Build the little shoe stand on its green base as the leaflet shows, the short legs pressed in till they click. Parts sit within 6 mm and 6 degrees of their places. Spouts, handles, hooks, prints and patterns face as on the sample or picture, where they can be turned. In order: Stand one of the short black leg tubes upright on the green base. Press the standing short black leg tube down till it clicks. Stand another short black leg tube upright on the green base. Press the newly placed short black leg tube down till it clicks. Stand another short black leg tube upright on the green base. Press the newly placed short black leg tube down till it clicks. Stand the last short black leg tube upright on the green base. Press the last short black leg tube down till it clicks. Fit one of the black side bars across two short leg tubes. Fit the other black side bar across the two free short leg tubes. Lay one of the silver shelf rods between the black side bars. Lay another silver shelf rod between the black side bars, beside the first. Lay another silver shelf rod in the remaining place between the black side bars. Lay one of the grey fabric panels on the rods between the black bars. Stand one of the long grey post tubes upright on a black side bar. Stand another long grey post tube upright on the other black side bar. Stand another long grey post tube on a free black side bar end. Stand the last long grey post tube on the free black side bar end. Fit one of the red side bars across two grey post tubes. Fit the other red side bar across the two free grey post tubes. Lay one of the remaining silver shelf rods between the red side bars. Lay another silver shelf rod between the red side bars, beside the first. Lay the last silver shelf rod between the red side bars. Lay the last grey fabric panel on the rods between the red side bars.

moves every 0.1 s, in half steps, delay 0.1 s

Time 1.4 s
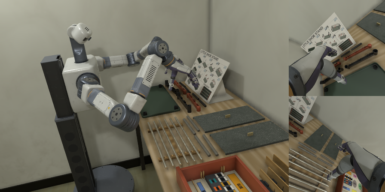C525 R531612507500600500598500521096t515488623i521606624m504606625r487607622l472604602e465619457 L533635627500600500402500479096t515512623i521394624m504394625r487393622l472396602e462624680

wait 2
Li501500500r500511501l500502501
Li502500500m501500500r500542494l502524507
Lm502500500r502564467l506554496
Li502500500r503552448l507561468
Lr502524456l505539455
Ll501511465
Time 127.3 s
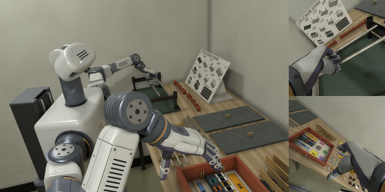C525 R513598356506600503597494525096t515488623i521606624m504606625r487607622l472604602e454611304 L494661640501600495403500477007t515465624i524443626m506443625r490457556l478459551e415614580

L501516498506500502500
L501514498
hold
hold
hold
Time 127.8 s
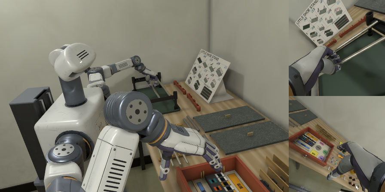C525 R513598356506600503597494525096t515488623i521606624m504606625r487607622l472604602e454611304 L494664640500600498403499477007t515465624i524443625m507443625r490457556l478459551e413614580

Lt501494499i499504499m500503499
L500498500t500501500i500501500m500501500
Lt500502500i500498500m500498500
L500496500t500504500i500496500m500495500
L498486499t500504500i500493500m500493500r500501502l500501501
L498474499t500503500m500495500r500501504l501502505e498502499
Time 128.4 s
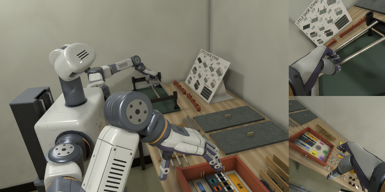C525 R513598356506600503597494525096t515488623i521606624m504606625r487607622l472604602e454611303 L494664640500600497403499477012t515468625i524441625m507441625r490457556l478459551e413614580

L499464496502506501500t500501500i500497500l500501504e500502500
L503462490501512502500r500501506
L505466474503526503500l500500502
L505476458503536505500r500501505
L505484437502548507500r500500502
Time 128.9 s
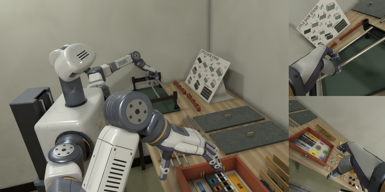C525 R513598356506600503597494525096t515488623i521606624m504606625r487607622l472604602e454612304 L494656637498600499401498489019t515471625i524436626m507436625r490459563l478460556e414614580

L505488422502554509500r500500502l501500502
L505492412500558508500
L507496408500556508500
L506500404498558508500l500500502
L504504404496556507500
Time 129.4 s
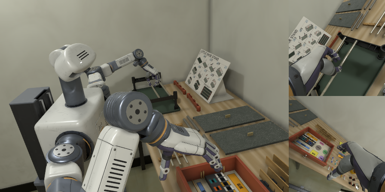C525 R513598356506600503597494525096t515488623i521606624m504606625r487607622l472604602e454612304 L496653617492600503406492534019t515471625i524436626m507436625r490459566l479460558e413614580

L505506400496558505500
L505508400496556505500e510504503
L503510399494558507500e515504504
L500512401494558507500e518506503
L500514401494558507500
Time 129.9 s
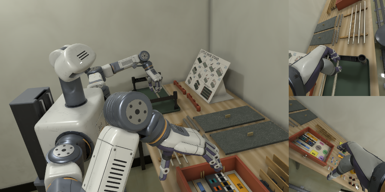C525 R513598356506600503597494525096t515488623i521606624m504606625r487607622l472604602e454612304 L496655592489599505434489574019t515471625i524436626m507436625r490459566l478461560e415614580

L502514401493556504500
L500518402493556504500
L500518402493556504500
L499518406493556504500
L499518406493558504500
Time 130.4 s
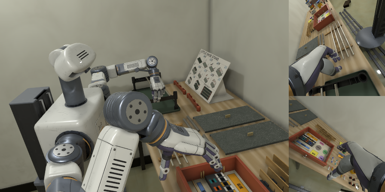C525 R513598356506600503597494525096t515488623i521606624m504606625r487607622l472604602e454612304 L497659571488599506473491596019t515471625i524436626m507436625r490459566l478461560e420614581

L496520410493558504500
L496522410491556502500
L495522412491556502500
L495524412492556500500
L494524415492556500500
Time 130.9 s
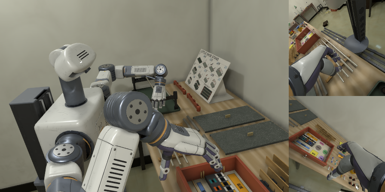C525 R513598356506600503597494525096t515488623i521606624m504606625r487607622l472604602e454612304 L496664548489599506522497598019t515471625i524436626m507436625r490459566l478461560e432612583

L494524417492556500500
L493524421492558500500
L494526424492558498500
L493526428492556498500
L492526431493556496500
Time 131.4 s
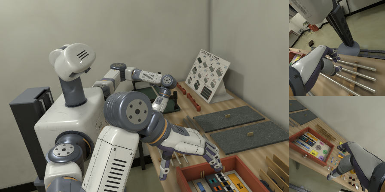C525 R513598356506600503597494525096t515488623i521606624m504606625r487607622l472604602e454612304 L495670526492600504569502572019t515471625i524436626m507436625r490459566l478461560e453613581

L490526437493556496500e574502479
Re504502501 L493526444493554496500e570500478
L494524453493550494500e563500476
L495522465495542495500
L496516478497534497500
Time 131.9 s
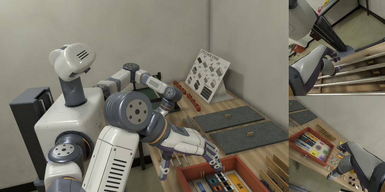C525 R513598356505600503597494525096t515488623i521606624m504606625r487607622l472604602e454612304 L493676513497600502593502537019t515471625i524436626m507436625r490459566l478461560e467614576

L495514486497526497500
hold
hold
L500500500500500500500
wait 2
L500516500
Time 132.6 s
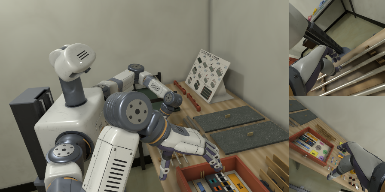C525 R513598356506600503597494525096t515488623i521606624m504606625r487607622l472604602e454612304 L493679509500600500598500519019t515471625i524436626m507436625r490459566l478461560e473615574

L500530500
L498538499
L500534500
L500526500
L500518500
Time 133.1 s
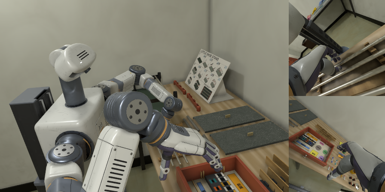C525 R513598356506600503597494525096t515488623i521606624m504606625r487607622l472604602e454612304 L493687509499600500598501520019t515471625i524436626m507436625r490459566l478461560e474617573

hold
hold
hold
Lt500494500i500506500m500505500
hold
Lt500494500i500506500m500505500
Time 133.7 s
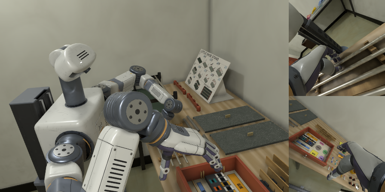C525 R513598356506600503597494525096t515488623i521606624m504606625r487607622l472604602e454612304 L493688509500600500598500519014t515468625i524439626m507438625r490459566l478461560e474618573

Lt500494500i500506500m500505500
Lt500499500i500501500m500505500
Lt500496499i499503499m500501499
Lt501492497i499505498m499502498r500500499l501500499
Lt501487495i499507497m499504497r500500497l501500497
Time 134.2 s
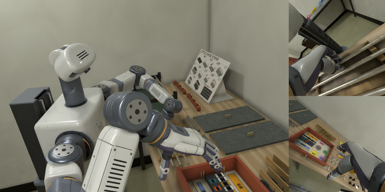C525 R513598356506600503597494525096t515488623i521606624m504606625r487607622l472604602e454612304 L492688509500600500598500520009t515466625i524442626m507442626r490459566l478461560e474617573

Lt502486495
L500490500m500505498r500500497
L501478498r500500497l501500498
L496462493l501500498
L490450485500496500500t502488496r500500497l500500498
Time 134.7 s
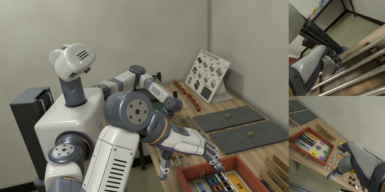C525 R513598356506600503597494525096t515488623i521606624m504606625r487607622l472604602e454612304 L492684508500600500598500520007t515464624i524443625m507442625r490460561l479460555e473617573

L482436474i498507498m499506497l500500498
L479424465500496500500r500499497l500500498e507474498
L474416460e516470494
L474416458500502500500m500505498r500499498l500499498e520470489
L475426462500504500500
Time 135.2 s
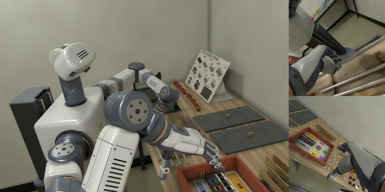C525 R513598356505600503597494525096t515488623i521606624m504606625r487607622l472604602e454611303 L488667501500600500598500522007t515465624i524443626m506442625r490459558l479460553e474612573

L481440470500504500500r500499498
L490464485
L495486495499502502500r500499499l500499499
hold
hold
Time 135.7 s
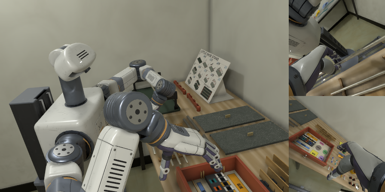C525 R513598356506600503597494525096t515488623i521606624m504606625r487607622l472604602e454612304 L484657496500600500598500519007t515464624i524443626m507442625r490458556l478459551e478608571

hold
hold
B500501500
B498506500
B495516500
B493528500
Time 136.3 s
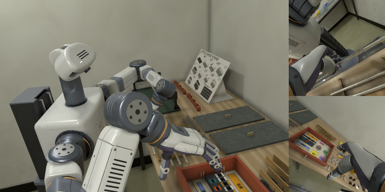C525 R513598357505600503597494525096t515488623i521606624m504606625r487607622l472604602e454612304 L484657497499600500598501519007t515464624i524443626m507442625r490458556l478458551e478608571

B490540500
B487549500
B484557500
B483561500
B483565500
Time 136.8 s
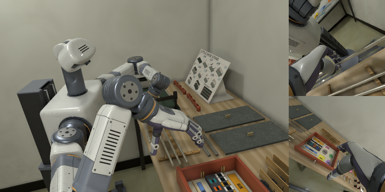C525 R508598382505600503597494525096t515488623i521606624m504606625r487607622l472604602e449612326 L479657522499600500598501519007t515464624i524443626m507442625r490458556l478458551e473608593

B483565500
B483564500
B484559500
B485553500
B488545500
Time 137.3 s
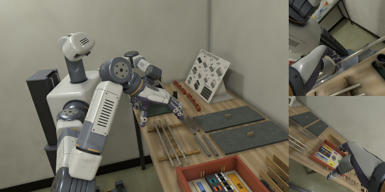C525 R500598416506600503597494525096t515488623i521606624m504606625r487607622l472604602e442612360 L471657556500600500598501519007t515464624i524443626m507442625r490458556l478458551e466608627

B491536500
B494525500
B496513500
hold
L500498494502500499500
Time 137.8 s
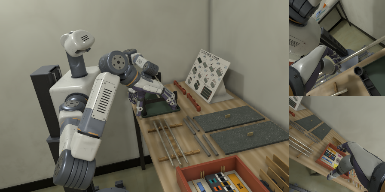C525 R497598430506600503597494525096t515488623i521606624m504606625r487607622l472604602e438612377 L468657570500600500598500519007t515464624i524443626m507442625r490458556l478458551e462608644

hold
hold
hold
hold
hold
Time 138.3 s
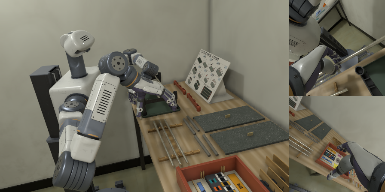C525 R497598430506600503597494525096t515488623i521606624m504606625r487607622l472604602e438612377 L468657569500600500598500519007t515464624i524443626m507442625r490458556l478458551e462608644

hold
hold
hold
L499498502
L503492513497500495500
